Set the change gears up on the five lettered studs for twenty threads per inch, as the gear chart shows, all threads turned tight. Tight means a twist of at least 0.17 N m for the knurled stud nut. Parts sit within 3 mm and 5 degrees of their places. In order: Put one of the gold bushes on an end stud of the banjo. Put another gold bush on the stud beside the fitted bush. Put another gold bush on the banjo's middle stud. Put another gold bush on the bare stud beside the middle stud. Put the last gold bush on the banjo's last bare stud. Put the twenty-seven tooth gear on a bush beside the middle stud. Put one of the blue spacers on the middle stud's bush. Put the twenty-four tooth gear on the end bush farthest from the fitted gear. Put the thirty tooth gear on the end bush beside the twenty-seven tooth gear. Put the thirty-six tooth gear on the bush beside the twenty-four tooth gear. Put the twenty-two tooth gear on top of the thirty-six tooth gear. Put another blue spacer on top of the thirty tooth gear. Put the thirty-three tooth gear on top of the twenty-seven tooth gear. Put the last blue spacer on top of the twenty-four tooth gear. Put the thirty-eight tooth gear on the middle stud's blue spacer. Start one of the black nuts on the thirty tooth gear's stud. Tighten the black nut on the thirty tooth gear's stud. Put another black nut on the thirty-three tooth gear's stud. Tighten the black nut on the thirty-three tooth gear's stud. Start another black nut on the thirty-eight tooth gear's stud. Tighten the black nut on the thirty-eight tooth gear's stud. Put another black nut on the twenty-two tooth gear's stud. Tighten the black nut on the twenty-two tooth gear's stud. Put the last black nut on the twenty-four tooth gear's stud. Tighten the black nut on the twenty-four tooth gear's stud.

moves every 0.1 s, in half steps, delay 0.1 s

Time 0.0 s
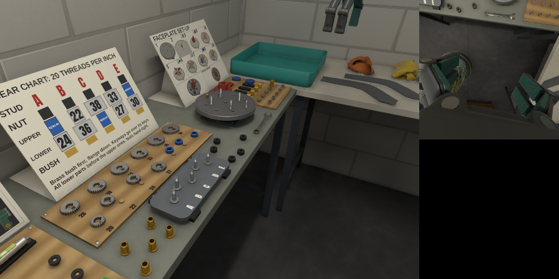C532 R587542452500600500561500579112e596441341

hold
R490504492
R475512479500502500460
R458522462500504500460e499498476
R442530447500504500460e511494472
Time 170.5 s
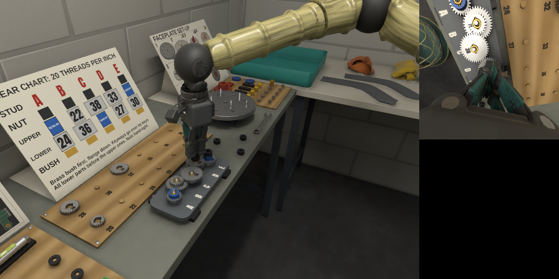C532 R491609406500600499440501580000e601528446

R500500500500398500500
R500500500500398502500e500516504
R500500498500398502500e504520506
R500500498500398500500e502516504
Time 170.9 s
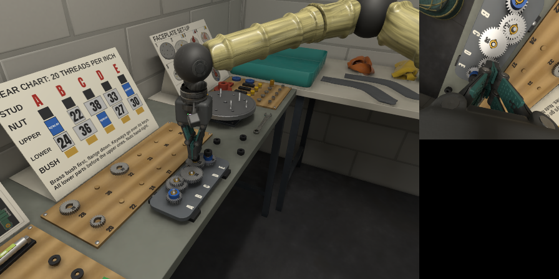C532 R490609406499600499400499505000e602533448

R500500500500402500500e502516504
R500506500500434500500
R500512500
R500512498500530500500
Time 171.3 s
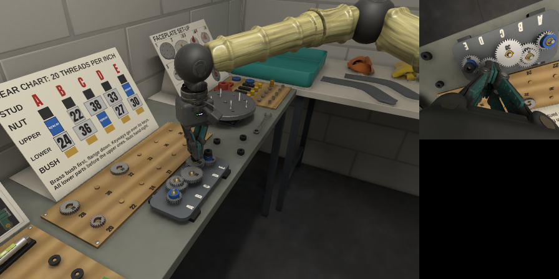C532 R490610406499600499413499450000e602535448

R500508498500576500500e498494498
R500508498500598500500e498494498
R500508498500604500500e498494498
R498508498500604500500e496488496
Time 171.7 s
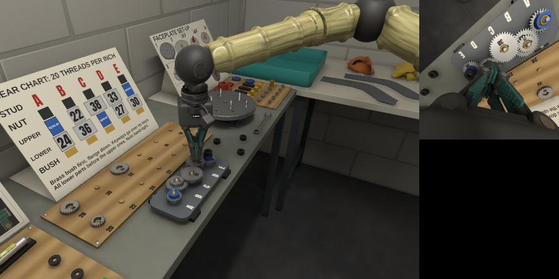C532 R491610406499600499400499493000e602533448

R498508500500604500500e496488496
R498508500500606500500e496488496
R498508500500604500500e498486496
R498508500500604500500e496482494
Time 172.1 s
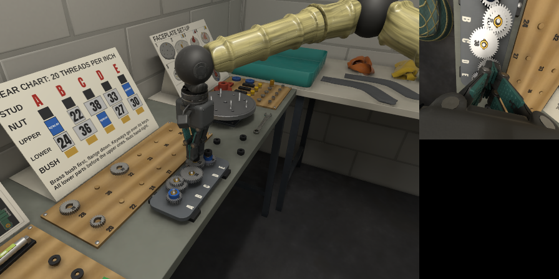C532 R491610406499600500424500566000e602530447

R498508500500604500500e496484494
R498508500500604500500e494486494
R498508500500604500500e496484494
R498508500500604500500e496484494
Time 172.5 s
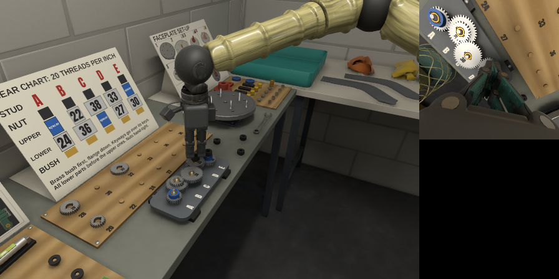C532 R491610406500600499493501600000e601526446

R498508500500606500500e492482492
R498508500500606500500e494480492
R498508500500604500500e494482492
R498508500500604500500e494482492
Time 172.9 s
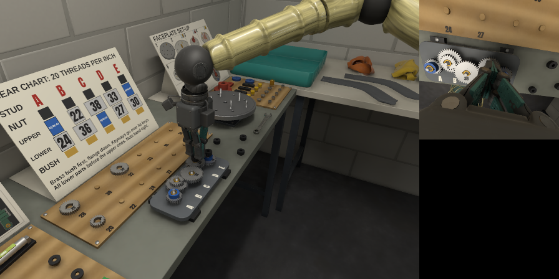C532 R491610406500600499566501575000e600522444

R498508500500604500500e492480490
R498508500500604500500e494478490
R498508500500606500500e493476488
R498508500500604500500e493476488
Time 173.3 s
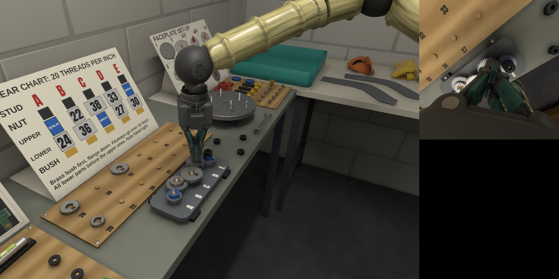C532 R491611406500600499600501507000e600517442

R500508500500604500500e495476488
R500508500500604500500e493474486
R500508500500574500500e494482490
R500508500500532500500
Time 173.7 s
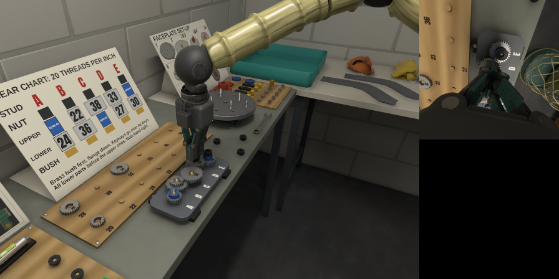C532 R491611406499600499571500430000e598510438

hold
hold
R500500500
R500494500500494500500
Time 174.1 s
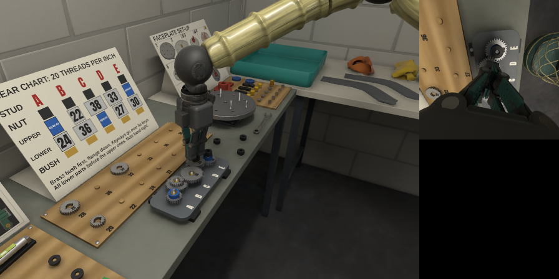C532 R491611406499600499566500425000e598510438

R500492500500458500500e504510506
R500494498500418500500e505524512
R500500500500402500500e505528514
R498500500500398500500e505528514
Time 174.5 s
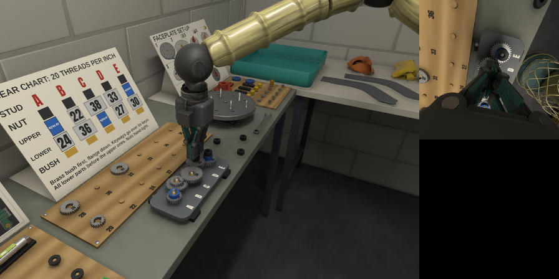C532 R491610406499600499591500459000e599512440

R500500500500398500500e503526512
R500500500500398500500e505526512
R500500500500398500500e504524510
R500500498500398500500e504524510
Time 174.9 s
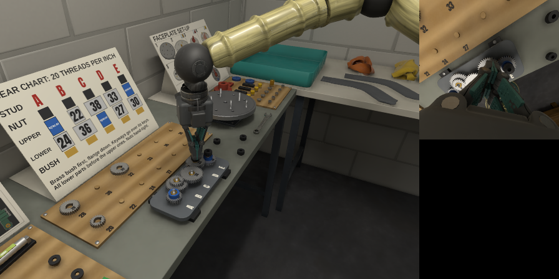C532 R491610406500600499594501535000e600518443

R500500498500398500500e506524510
R500500500500398500500e502524508
R500502500500398500500
R500502500500398500500e502518506
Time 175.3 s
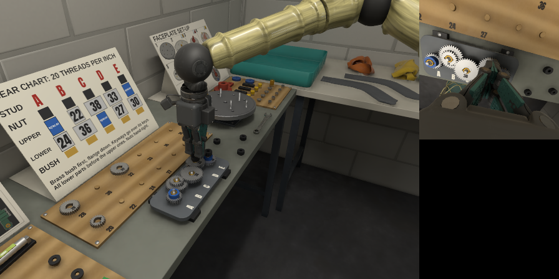C532 R490610406500600499532501595000e601524445

R500500498502398500500e504524508
R500498498500398500500
R500500500500398500500e502518506
R498500500500398500500
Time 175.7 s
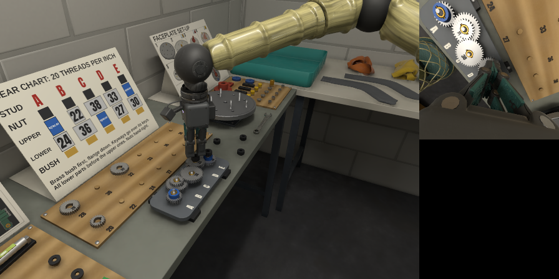C532 R490609406500600499455500589000e602528446

R500500500500398500500e504520506
R500500498500398500500
R500500498500400500500e502516504
R500498500500398500500
